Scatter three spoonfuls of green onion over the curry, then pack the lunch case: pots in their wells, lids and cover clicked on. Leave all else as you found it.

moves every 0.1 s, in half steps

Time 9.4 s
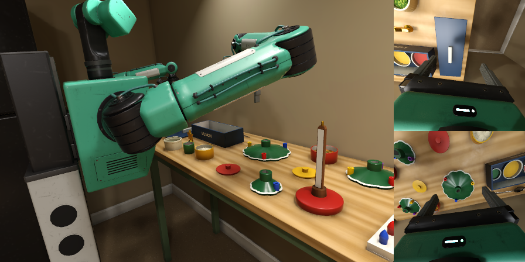C516 R543543490500600499452501588110e552500398 L463559599500600500452500588110e371518589

R498498498 L498498498
R498494498 L498494498
R498484498e499488504 L498484498e504484501
R499472496e502474502 L501470496e504470501
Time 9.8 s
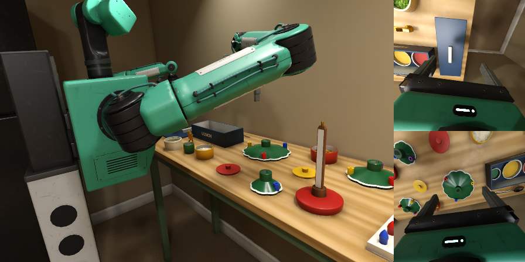C516 R543541490500600499452501588110e551499398 L463557599500600500452501588110e371517589

R499458496e502462502 L501456496e504456501
R499450496e499456504 L499448496e504452501
R498444498e497454505 L498442498e506452501
R498452498e499458504 L498450498e506456501
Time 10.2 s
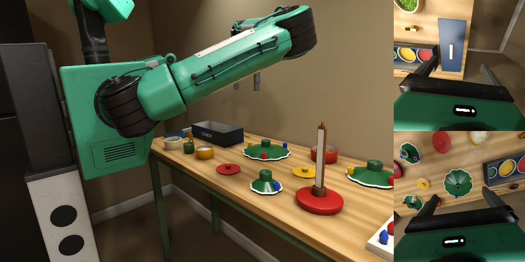C516 R543530490500600499452501588110e551490398 L463546599501600500452501588110e371508588

R498454498e499460504 L498454498e504456501
R500458498e501462504 L498458498e504458501
R500458498e501460504 L500456498e504456501
R499456496e502458502 L498454498e504454501
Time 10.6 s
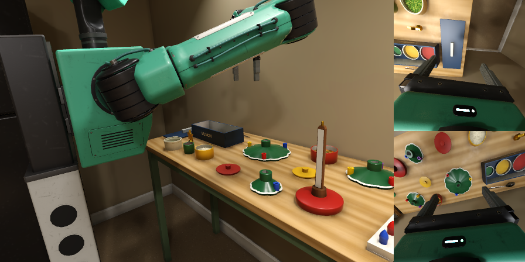C516 R543523490500600499452501588110e551481399 L463539599500600500452501588110e371499589

R499452496e500456502 L499452496e504452501
R499454496e499458504 L499454496e504454501
R498456498e499460504 L501456496e506456501
R498460498e501462504 L500458498e506458501
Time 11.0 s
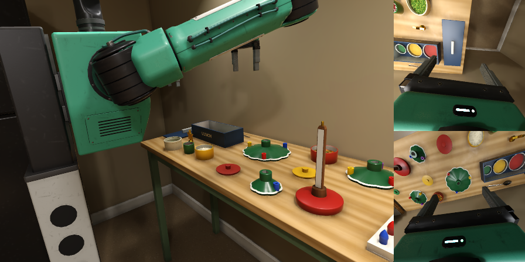C516 R543512490500600499452501588110e551472398 L463528599500600500452501588110e371490589

R498458498e501460504 L498456498e504456501
R499462496e502462502 L498460498e502456500
R499470496e502466502 L499470496e502460500
R499484496 L499484496e504476501
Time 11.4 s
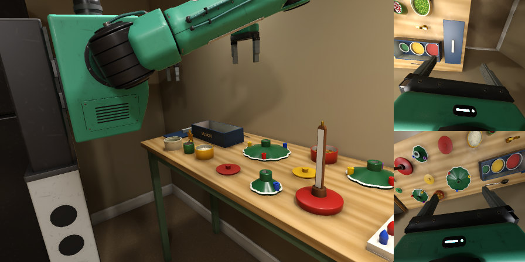C516 R543506490500600499452501588110e551464398 L463522599501600500452501588110e371481589

hold
hold
hold
hold
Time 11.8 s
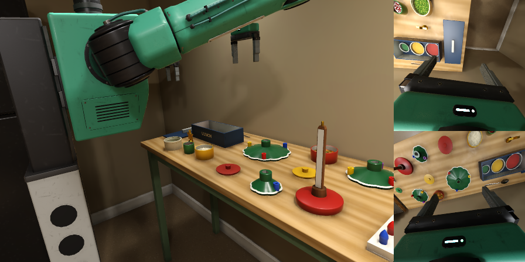C516 R543506490500600499452501588110e552463398 L463522599500600500452501588110e371481589

hold
B500504507
B498514523
B496525541
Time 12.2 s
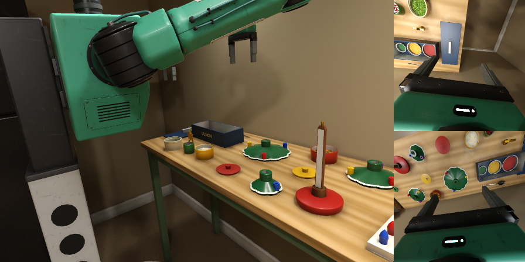C516 R540506497499600500448500586110e551463404 L455521603500600500448500586110e365481589

B495532551
B496532550
B497525540
B498512521
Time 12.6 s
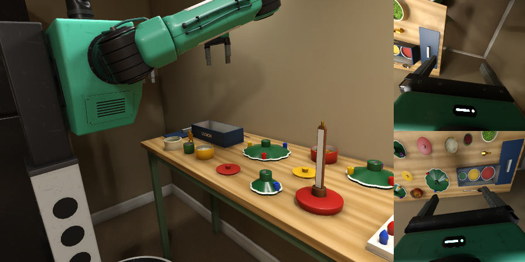C516 R519505526501600498438502578110e545463433 L421523619501600499438502578110e336481591

hold
hold
hold
hold
